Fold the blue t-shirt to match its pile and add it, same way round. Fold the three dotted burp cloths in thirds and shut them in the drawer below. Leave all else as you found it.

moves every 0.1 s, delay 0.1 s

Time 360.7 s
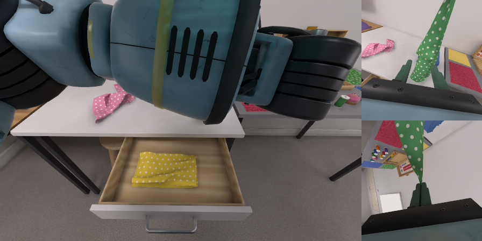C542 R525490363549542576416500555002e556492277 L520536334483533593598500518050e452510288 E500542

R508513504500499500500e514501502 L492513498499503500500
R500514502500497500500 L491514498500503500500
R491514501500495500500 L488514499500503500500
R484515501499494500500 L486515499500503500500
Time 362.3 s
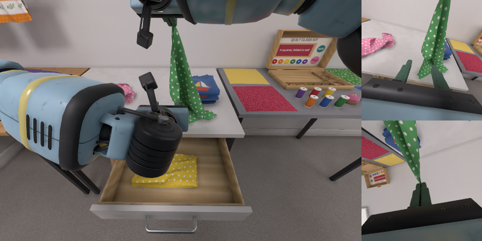C542 R491515365514545588401500516002e553503284 L488560334503534594600500497050e412520290 E500542

R477508499499490500500 L477509500500503500500
R477507498499490500500 L479507500500503500500
R478507498500491500500 L480507501e475501490
R478506499501491500500 L480506501500502500500
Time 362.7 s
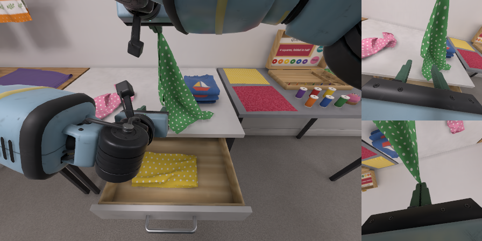C542 R481518364502545589400500502002e550504285 L478564334507534594600500492050e400522286 E500542

R479504499500491500500 L481505500500503500500
R481503498500491500500 L482504501500503500500
R484503498500492500500 L485503501499502500500
R487502498500494500500 L489502500
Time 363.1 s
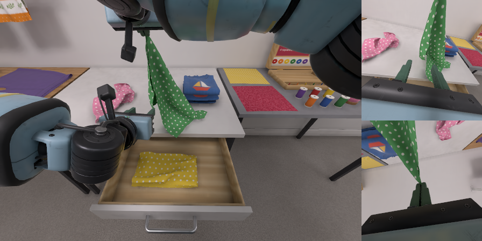C542 R473520364490545589401500489002e549506285 L470565334511534593599500488050e390524281 E500542

R491501499500496500500 L492501500500501500500
R495500499500497500500 L495501501
R498500500
hold
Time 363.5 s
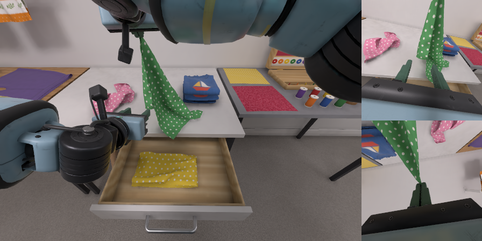C542 R470520363486545588401500485002e548507286 L468566335512534593599500487050e387524279 E500542

hold
hold
hold
hold
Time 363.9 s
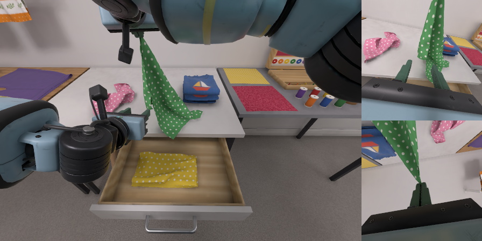C542 R470520363486545588401500485002e548507286 L468566335512534593599500487050e387524279 E500542

hold
hold
hold
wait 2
Le496517501
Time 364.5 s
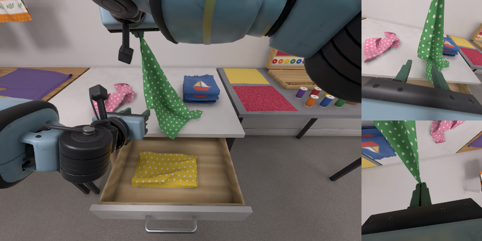C542 R470520363486545588401500485002e548507286 L468566335512534593599500487050e387524279 E500542

Re501499500 Le492531501
Le492535500
L500500500e496532500
Le496532499
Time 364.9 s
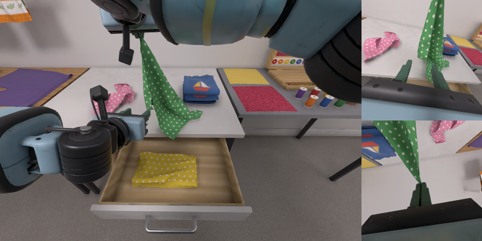C542 R470521364486545588401500485002e548507286 L468566335512534593599500488050e384539279 E500542

Le499530499
L501500500e500531499
L501499500501501500500e500532497
Le501532496
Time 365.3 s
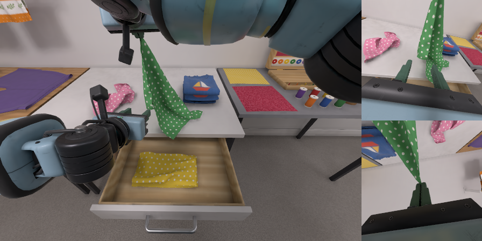C542 R470521364486545588401500485002e548507286 L468566335512534593599500487050e384552278 E500542

Le503532496
L501500500e507532497
Le508532496
Le510532495
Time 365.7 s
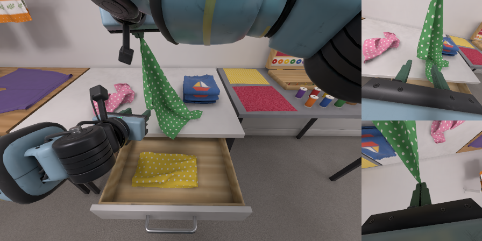C542 R470521364486545588401500485002e548507286 L468566335512534593599500487050e386566277 E500542

L501500500e511532495
Le513532494
Le515532493
L500499500e517531492
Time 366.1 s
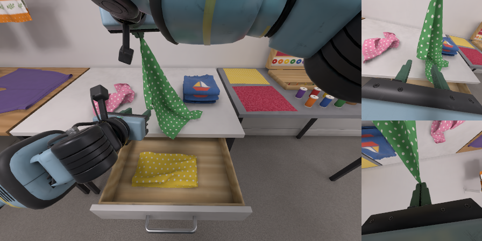C542 R470521364486545588401500485002e548507286 L468566335512534593599500487050e392581274 E500542

Le519531492
L501499500e521531491
Le524530490
Le526529489
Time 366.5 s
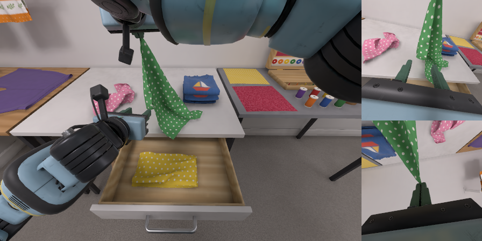C542 R470521364486545588401500485002e548507286 L468566335512534593599500487050e401594270 E500542

Le528528488
L500500500501500500500e530526488
L501499500e532525487
Le535522487
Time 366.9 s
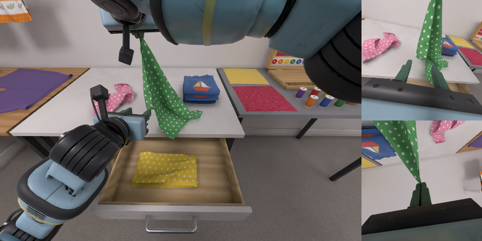C542 R470521364486545588401500485002e548507286 L468566335512534593599500487050e414606264 E500542

Le536520486
Le537518486
L500499500e539515485
Le541512485
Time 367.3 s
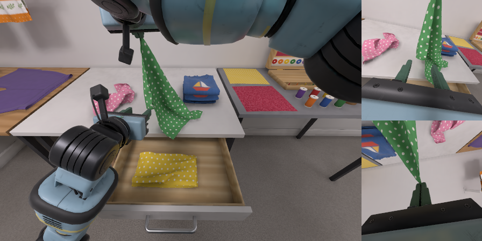C542 R470521364486545588401500485002e548507286 L468566335512534593599500487050e431614258 E500542

L500499500501499501491e538509486
L501501499500499502500e523504491
L502502499500500503491e508501497
L504503498499500505491e501500501
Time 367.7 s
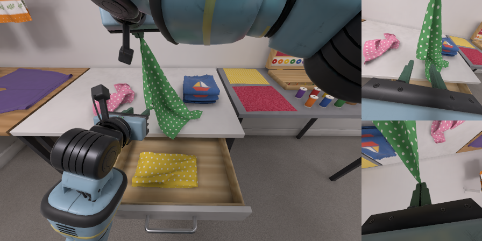C542 R470521364486545588401500485002e548507286 L468566334511534593599503487036e441616254 E500542

L506505497499499508495
L509507497499499511500
L510510497498499514500
L510511497497499515500
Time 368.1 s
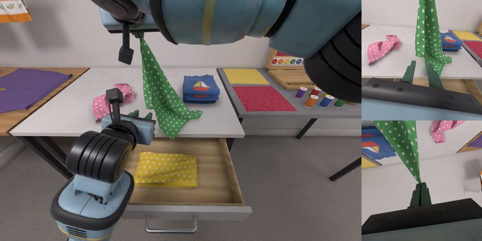C542 R470521364486545588401500485002e548507286 L471569333505537593598516488031e441616254 E500542

L511511496497499515500
L511512497498499515500
L510512497498499515500
L510513498497499515500
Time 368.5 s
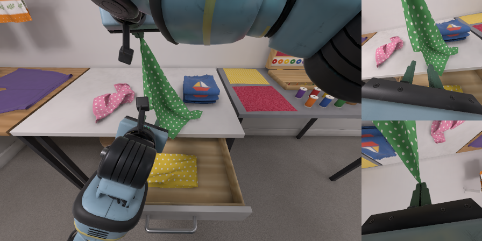C542 R470521364486545588401500485002e548507286 L476574332495540591592538489031e441615256 E500542

L510513498497499515500
L510513499498499515500
L510513499498499515500
L510513499497499515500e506499501
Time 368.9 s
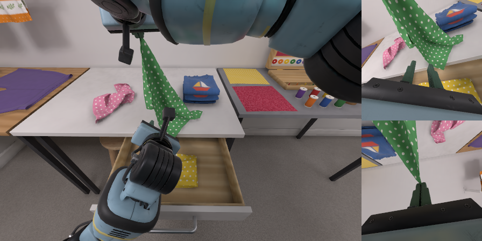C542 R470521364486545588401500485002e548507286 L481580331482540590579560489031e442613258 E500542

L510514499497499516500e512502495
L510514499498499516500e514504491
L510514499498499515500e514504491
L510514499497499515500e511502494
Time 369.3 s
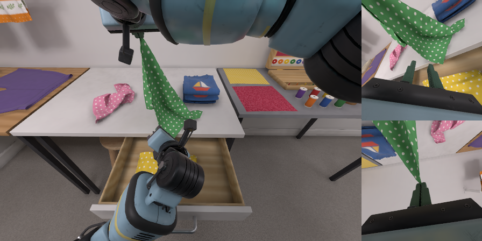C542 R470521364486545588401500485002e548507286 L485586330471538588562577487031e447614255 E500542

L510514500497499515500e510501494
L509514501498499515500e511502493
L509515502498499515500e509501496
L509516505498499515500
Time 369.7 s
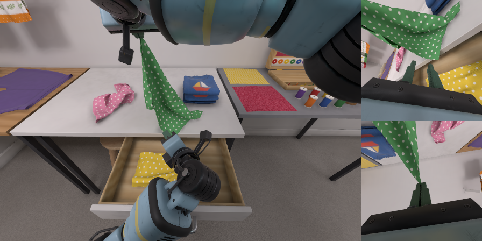C542 R470521364486545588401500485002e548507286 L489592331462534586546588485031e451615253 E500542

L509516507498499515500
L509517508497500514500
L508517509497500514500
L507515508498499512500
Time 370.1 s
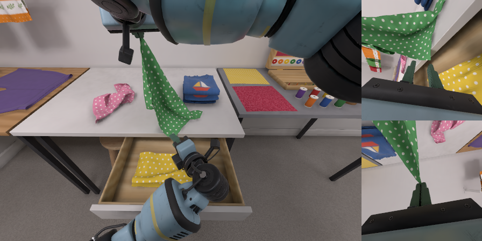C542 R470521364486545588401500485002e548507286 L493599334455528585526595483031e453613255 E500542

L500500501500500500500
hold
hold
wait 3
Le497499503
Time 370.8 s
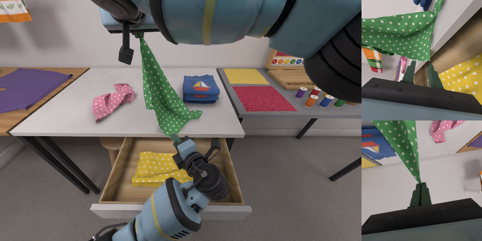C542 R470521364486545588401500485002e548507286 L493599334455528585526595483031e454613255 E500542

Le491494513
Le485488522
Le484485526
Le485484525
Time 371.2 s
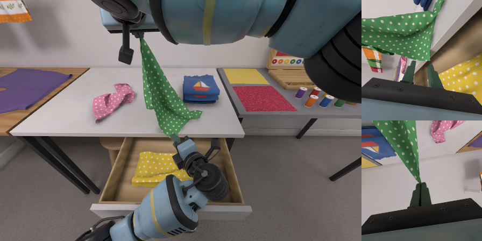C542 R470521364486545588401500485002e548507286 L493599334455527585526595483031e448609263 E500542

L499501500e486482524
Le489481522
L499500500
hold
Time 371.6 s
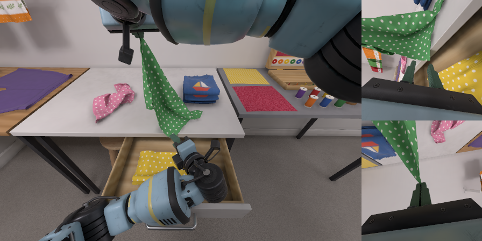C542 R470521364486545588401500485002e548507286 L493599333455527585526595483031e444603271 E500542

hold
L501498500499501500500
L501496500498502501500
L501492501497504501500e498502499
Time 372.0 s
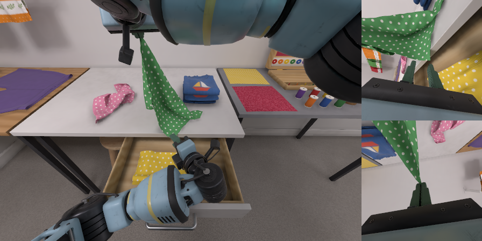C542 R470521364486545588401500485002e548507286 L493598334456528585525595482031e444602272 E500542

L501489501497507501500e497504497
L502491500496509502500e495506494
L502494500495510502500e496508492
L502497500494510502500e496510490
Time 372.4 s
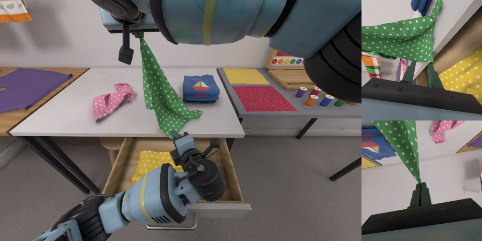C542 R470521364486545588401500485002e548507286 L493594334465532588521594474031e442605269 E500542

L501498500494510502500e495509490
L500499499495510502500
L499500499495510502500
L498501499495509502500
